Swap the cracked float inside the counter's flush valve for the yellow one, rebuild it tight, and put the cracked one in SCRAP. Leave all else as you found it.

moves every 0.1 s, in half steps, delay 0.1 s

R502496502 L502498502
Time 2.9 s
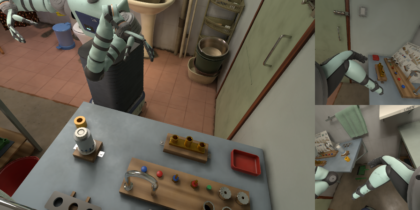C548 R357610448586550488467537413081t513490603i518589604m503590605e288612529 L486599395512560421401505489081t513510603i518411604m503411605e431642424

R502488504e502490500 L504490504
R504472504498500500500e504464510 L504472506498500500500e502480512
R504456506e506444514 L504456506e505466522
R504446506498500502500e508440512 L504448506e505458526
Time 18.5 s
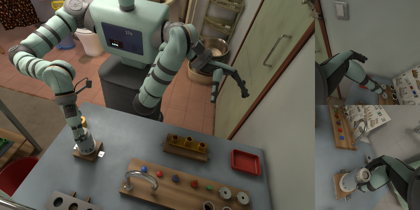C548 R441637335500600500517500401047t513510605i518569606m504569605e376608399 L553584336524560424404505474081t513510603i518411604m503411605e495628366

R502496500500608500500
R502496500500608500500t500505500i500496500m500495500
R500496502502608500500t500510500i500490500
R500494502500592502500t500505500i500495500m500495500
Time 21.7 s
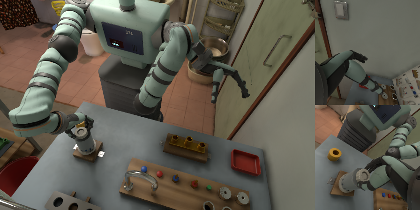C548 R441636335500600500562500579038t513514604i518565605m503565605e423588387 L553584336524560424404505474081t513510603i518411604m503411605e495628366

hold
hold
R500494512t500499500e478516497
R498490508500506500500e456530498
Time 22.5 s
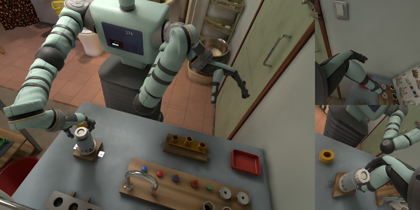C548 R441635335499600500587501549046t513510604i518568605m503569605e402605389 L553584336524560424404505474081t513510603i518411604m503411605e495628367

R500500506500604498500
R502502504500608498500
R500502502500606498500e451558542
R500502502500606498500
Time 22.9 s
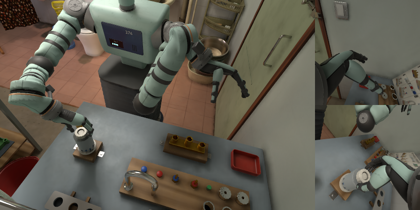C548 R441636335499600500596501471046t513510604i518568605m503569605e387620398 L553584336524560424404505474081t513510603i518411604m503411605e495628367

R500500502500608498500e475532529
R502498502498606500500
R502498502500606500500t500504500i500497500m500497500e502508502
R500498502500608498500t500506500i500495500m500491500
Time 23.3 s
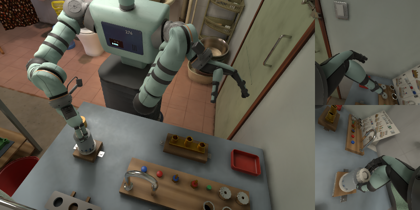C548 R441637335500600500544500410045t513510604i518568605m503568605e383625402 L553584336524560424404505474081t513510603i518411604m503411605e495628367

R502496502498598500500i500495500m500495500
R502494502498560500500t500504500i500495500m500495500
R500496502500522500500t500504500i500501500m500501500
Ri500497500m500499500
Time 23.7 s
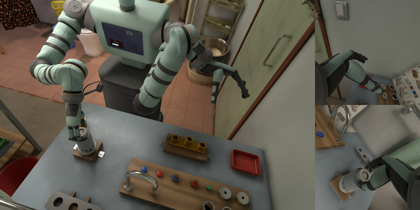C548 R441636335501600499497499400036t512515605i518564606m503563605e387624400 L553584336524560424404505474081t513510603i518411604m503411605e495628366

Rt501512498i499492499m500496499
Rt502519496i499487497m500493498
Rt502519495i499487497m500493498
R500496502500492500500t502521495i500485497m501491498
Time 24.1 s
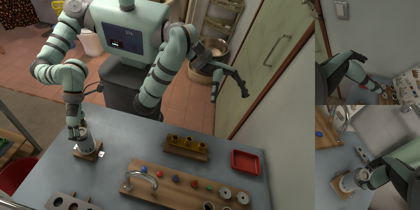C548 R441636335500600500497500400033t512517604i518563605m503562605e387624400 L553584336524560424404505474081t513510603i518411604m503411605e495628367

R500496502500452500500m501492498
R500498502500414500500e471506517
R500498504500398500500
R500496504500396500500e494498502
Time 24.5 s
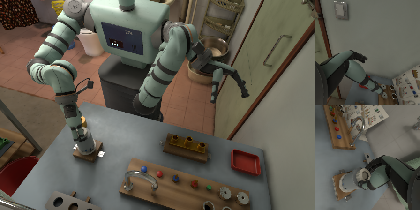C548 R441636335500600500550500413033t512517605i518562606m503561605e382624402 L553584336524560424404505474081t513510603i518411604m503411605e495628367

R500496504500396500500
R500496504500396500500
R500496504500396500500e537468467
R500496504500396500500
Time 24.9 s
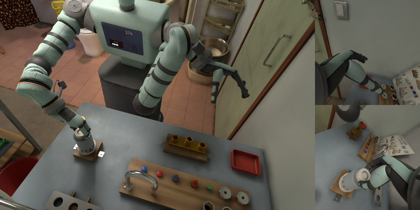C548 R441636335500600500597500475033t512517605i518562606m503562605e386619398 L553584336524560424404505474081t513510603i518411604m503411605e495628366

R500496504500396500500
R500496504498406500500t502514497i499490498m500494499
R500496504498442500500t501504500i500497500m500498500
R500496506500478502500t500499500i500501500m500501500
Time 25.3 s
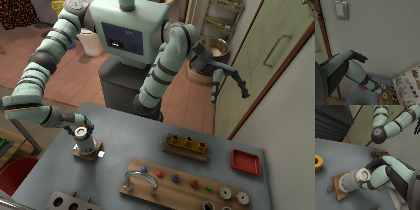C548 R441636335501600500592499539034t513516605i518563606m503561605e398608390 L554584336524560424404505474081t513510603i518411604m503411605e495628366

R498496506500498502500t499499500m500502500
R498498504500514500500t499499500i500502500m500502500
R500498504500550500500t500498500i500503500m500503500
R500498504500586500500t500495500i500506500m500506500
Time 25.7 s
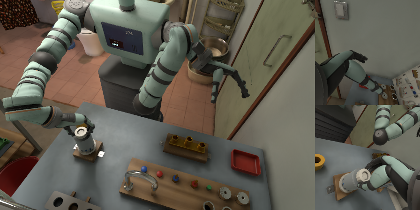C548 R441636335500600500597500523039t512514605i518565606m503564605e394611392 L553584336524560424404505474081t513510603i518411604m503411605e495628366

R498496504498602500500i500504500m500505500e445560542
R498496502498604500500t501497500
R500498502500606498500
R500498502500606498500i499500500e475524523
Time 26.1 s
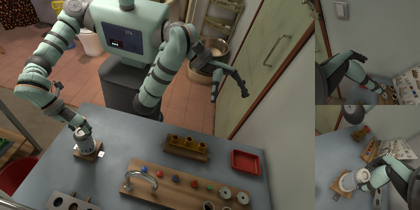C548 R441636335499600500585500447047t513510605i518569606m503569605e383621401 L553584336524560424404505474081t513510603i518411604m503411605e495628367

R500496502500606498500
R500498502500604500500e506504498
R500498502500606500500
R502496502500606500500
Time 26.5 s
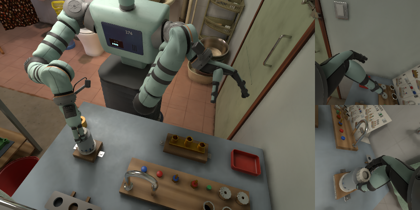C548 R441637335500600500520500402047t513510605i517569606m503569605e383622401 L553584336524560424404505474081t513510603i518411604m503411605e495628367

R502496502500606500500
R500496502500608500500t500503500i500497500m500496500
R502496502500606502500t500509500i500491500m500495500e561454462
R504496502500594502500t500510500i500495500m500495500e534398453
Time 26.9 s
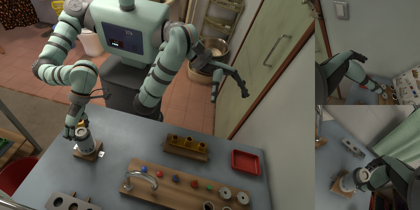C548 R441637335501600500442501419041t513512605i517566606m503566605e395617394 L553584336524560424404505474081t513510603i518411604m503411605e495628367

R498494502500560502500t500505500i500494500m500495500
R494494502500526500500t500500499i500497499m500499499e504454488
R496494504500504500500t501509498i500493498m500498499
R498494506500486500500t502518496i500489498m500496499e488500502
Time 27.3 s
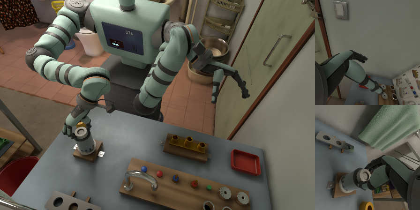C548 R441637335500600500422500437035t513515605i518563605m503563605e397603390 L553584336524560424404505474081t513510603i518411604m503411605e495628367

R500496504500448498500t502523494i499487497m500494499e463528515
R498496502500412498500i499486497
R498494504500396500500i499485497
R498496504500394500500
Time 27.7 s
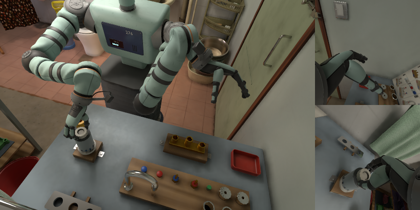C548 R441636335500600500469500405032t514518604i518563605m503562605e386612395 L553584336524560424404505474081t513510603i518411604m503411605e495628367

R498496502500394500500m501494498
R498494502498394500500
R498496502500394498500
R500496502500394498500
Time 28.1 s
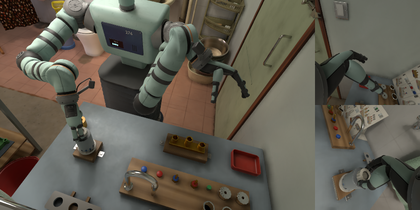C548 R441636335499600500548500412032t514518604i518563606m503562605e377616401 L553584336524560424404505474081t513510603i518411604m503411605e495628367

R500494502500396498500t499520494
R500494502502396498500e529494481
R500496502502394500500
R500494502500394500500
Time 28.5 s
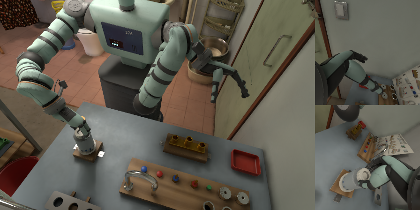C548 R441636335499600500596500474032t514518604i518563606m503562605e382614398 L553584336524560424404505474081t513510603i518411604m503411605e495628366

R500494502500394500500
R502494504500402500500t499514497i499489498m501495499
R502494504500440500500t500504500i500497500m500499500
R500494504500478500500t500499500i500501500m500501500
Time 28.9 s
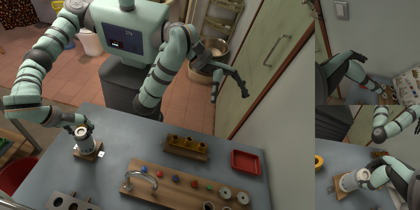C548 R441636335501600500592499538034t513517604i518563606m503562605e395605390 L553584336524560424404505474081t513510603i518411604m503411605e495628366

R500494504500498502500t500499500i500502500m500502500
R500496504500514502500t500499500i500502500m500502500
R500496504500552500500t500499500i500502500m500502500
R500498504500588500500t500494500i500505500m500505500
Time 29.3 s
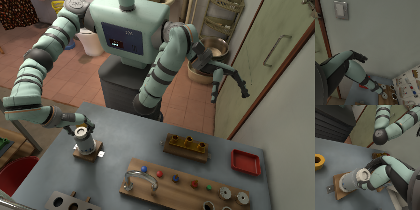C548 R441636335500600500597500523038t513514605i518566606m503565605e391608392 L553584336524560424404505474081t513510603i518411604m503411605e495628366

R498498504500604500500i500504499m500504500e433548542
R498496504500606498500i500502499
R500496504500604498500t499499500
R500498502500604500500m501500500e471508521
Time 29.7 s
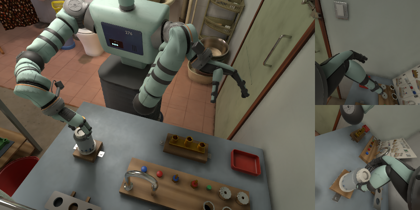C548 R441636335499600500584500445047t513509605i518569605m503569605e377614400 L553584336524560424404505474081t513510603i518411604m503411605e495628366

R500498502500604500500
R502498502498604500500
R502498502498606498500
R500496500500606498500
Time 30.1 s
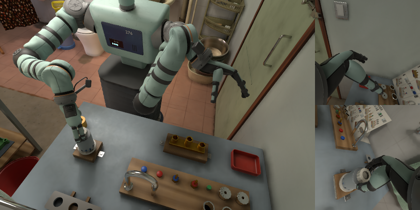C548 R441636335500600500519500402047t513510605i518569605m504569605e377612400 L553584336524560424404505474081t513510603i518411604m503411605e495628367

R500496500500606500500e555478464
R502496502500606500500t500503500i499496500m500497500
R502496502500606500500t500509500i499495500m500491500
R500494502500596502500t500505500i500495500m500495500e563414464
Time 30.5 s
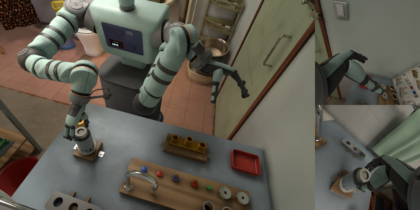C548 R441636335501600499442500419041t513513605i518566605m504565605e390605392 L553584336524560424404505474081t513510603i518411604m503411605e495628366

R500494502500560502500t500504500i500495500m500495500e539420477
R498492504500524500500t500499500i500496500m500501500
R498496504502506500500i500499500
Rt501508498i500496499m500497499
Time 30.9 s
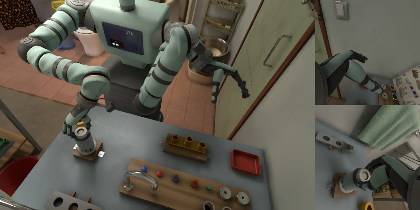C548 R441636335500600500422500438037t512514605i518563605m504563605e395594389 L553584336524560424404505474081t513510603i518411604m503411605e495628367

Rt501516497i500492499m500494499
Rt501512498i500494499m500496499
R500496502500490500500t501513498i500493499m500497499
R500496502500450500500t501514497i499492498m500496499
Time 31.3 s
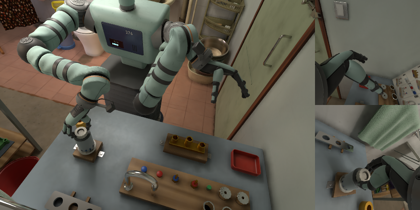C548 R441636335500600500424500435033t512516604i518562605m504561605e395595389 L553584336524560424404505474081t513510603i518411604m503411605e495628367

R500496504500412498500t502516497i499490498m500495499
R498496504500396498500t502517496i500488498m500493499e431564538
R498496504500394500500t502519495i500487497m500493498
R500496504498394500500t501520495i500486497
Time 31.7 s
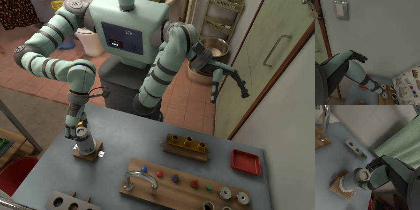C548 R441636335500600501486501401032t513517604i518563605m503561605e381607396 L553584336524560424404505474081t513510603i518411604m503411605e495628367

R500496502498392500500
R500496502500392500500m501493498
R500496504500394500500
R500496504500394500500
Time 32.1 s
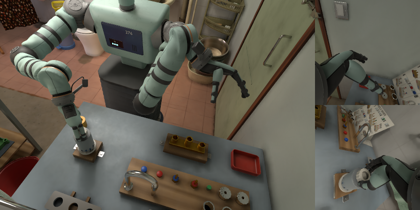C548 R441636335499600499563500423032t513517604i518562605m503561605e374612401 L553584336524560424404505474081t513510603i518411604m503411605e495628367

R500496504502392500500e533504483
R500496504502394500500
R500496504502394500500
R500496504500392500500
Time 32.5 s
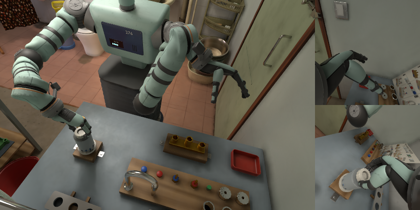C548 R441636335500600500600500493032t512517604i518563605m504561605e384609396 L553584336524560424404505474081t513510603i518411604m503411605e495628367

R500496504500402500500t501514497i499490498m500495499
R500496504500440500500t500504500i500497500m500498500
R500496504498478500500t500499500i500501500m500501500
R498496506498498502500t500499500i500502500m500502500
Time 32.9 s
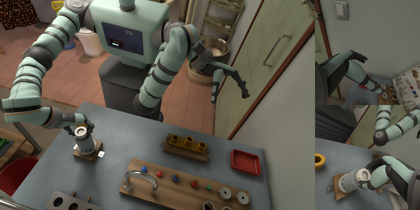C548 R441636335501600500591499540035t512516605i518563605m503562605e395603390 L553584336524560424404505474081t513510603i518411604m503411605e495628367

R498496504500516502500t500499500i500502500m500502500
R498498502500554500500t500499500i500502500m500503500
R500498504500588500500t500494500i500505500m500505500
R498496504500604500500t501494500i500504500
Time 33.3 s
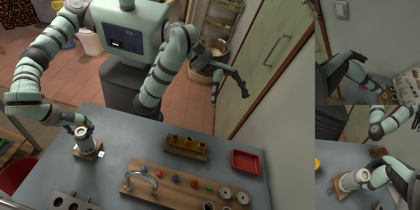C548 R441636335499600500600501504041t512513605i518566605m503566605e385608394 L553584336524560424404505474081t513510603i518411604m503411605e495628367

R498496504500606498500t501496500i500502500m500503500e437528538
R500496504498606498500
R502498502498604500500
R502498502500604498500e488492506
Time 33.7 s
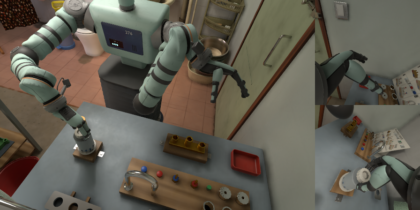C548 R441636335499600500571501430047t513509605i518569605m503569605e374610401 L553584336524560424404505474081t513510603i518411604m503411605e495628366

R502496502500606498500
R502496502500606498500
R500496502500606500500
R500496502500606500500
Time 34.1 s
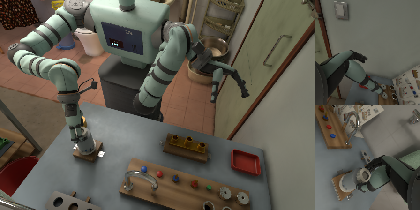C548 R441636335501600500498500400047t513509605i518569605m503569605e378605397 L553584336524560424404505474081t513510603i518411604m503411605e495628367

R500496502500606500500t500504500i500497500m500496500
R500496502500606502500t500506500i500495500m500495500
R500496502500596502500i500495500m500495500
R500494502500560502500t500505500i500495500m500495500
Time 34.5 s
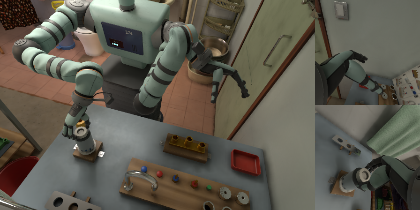C548 R441636335501600500429500430038t513514605i518564605m503564605e392594389 L553584336524560424404505474081t513510603i518411604m503411605e495628367

R500494502500522502500t500500499i500495500m500495500
Rt500503500i500498500m500499500
R498496504500486500500t501510498i499494499m500498499
R500496504500446500500t501518497i499491498m500496498e459538515
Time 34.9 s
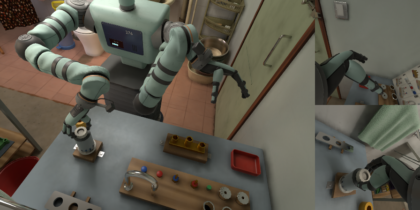C548 R441636335500600499425500434035t513515605i518562606m503562605e394592389 L553584336524560424404505474081t513510603i518411604m503411605e495628367

R500496504502412500500t501519496i499489497m500495498
R498496504500398500500t501518496i500488497m500494498
R498496504500394498500t500518495i500487497
R498496504500394500500m501494498
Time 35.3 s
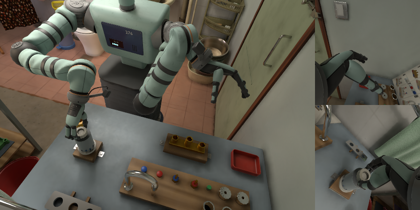C548 R441636335500600501489501401033t514517604i518562605m503562605e380604396 L553584336524560424404505474081t513510603i518411604m503411605e495628367

R500496502498394500500
R500496502500394498500
R498496502500394498500
R498496502500396498500
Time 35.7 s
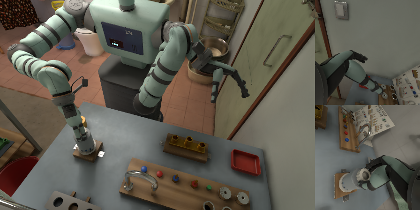C548 R441636335499600500565500424033t513517604i518562605m504562605e373609401 L553584336524560424404505474081t513510603i518411604m503411605e495628367

R500496502500396500500
R500496502502394500500e551498470
R500496502502394498500
R500496502500394498500
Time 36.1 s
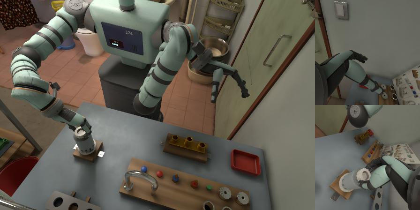C548 R441636335500600500600500494033t513517604i518563605m504562605e383608395 L553584336524560424404505474081t513510603i518411604m503411605e495628366

R500494504500404500500t500512498i499491498m500495499
R500494504500442502500t500503500i500497500m500498500
R500496504500478502500t500499500i500501500m500501500
R500496504500496500500t500499500i500501500m500502500 L498496504
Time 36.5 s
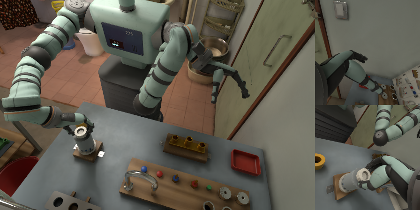C548 R441636335500600500592500540035t514515604i518563605m503563605e394602390 L553584336524560424404505474081t513510603i518411604m503411605e495628366

R500496504500514500500t500499500i500502500m500502500
R500496504500554502500t500498500i500503500m500503500
R500498504500590500500t500495500i500505500m500504500
R498498504498604500500i500503500
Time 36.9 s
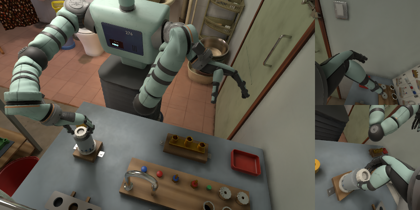C548 R441636335499600500600501503041t513513604i518567605m503566605e385607394 L553584336524560424404505474081t513510603i518411604m503411605e495628366

R498496504498606500500t499497500
R500496502500604498500m500501500e453508530
R502498502500604496500
R502498502498606498500
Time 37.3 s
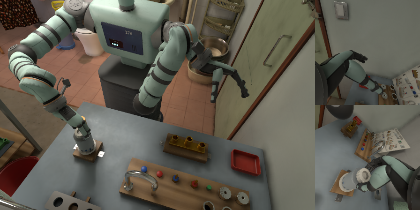C548 R441636335500600500571500430046t513510604i518568605m503568605e373608401 L553584336524560424404505474081t513510603i518411604m503411605e495628367

R500496502500604500500e504482492
R500496502500604500500i499501500
R502496502500606500500
R500496500500606500500
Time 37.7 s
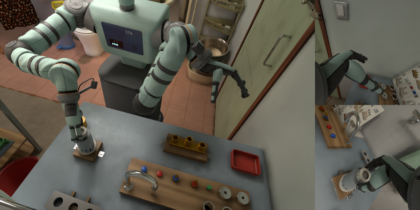C548 R441636335500600500499500400046t513510604i518569605m503568605e377602397 L553584336524560424404505474081t513510603i518411604m503411605e495628367

R500496500500606500500t500504500i500496500m500497500
R500496502500606502500t500505500i500491500m500495500
R500494502500596502500t500505500i500495500m500495500
R500494502500560502500t500504500i500495500m500495500
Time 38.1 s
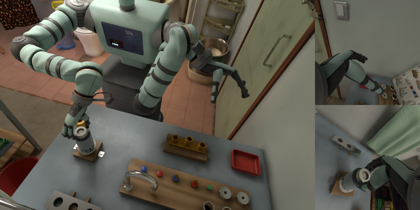C548 R441636335501600500429500430038t513513604i518563606m503564605e392591389 L553584336524560424404505474081t513510603i518411604m503411605e495628367

R500494504500524502500t500499500i500500499m500495500
Rt501504500i500497500m500499500
Rt501512498i500492498m500498499
Rt502519496i500487497m500496498
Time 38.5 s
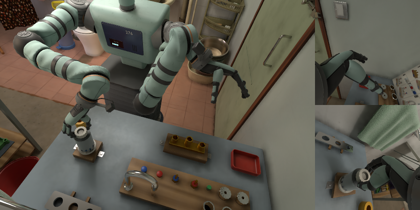C548 R441636335500600500422500438034t513515604i518562605m503561605e395588388 L553584336524560424404505474081t513510603i518411604m503411605e495628367

Rt501520495i500487497m500495498
R500496502500490500500t501520495i499485497m500494499
R500498502500450498500
R500498504500410498500t502520495
R498498504500396500500
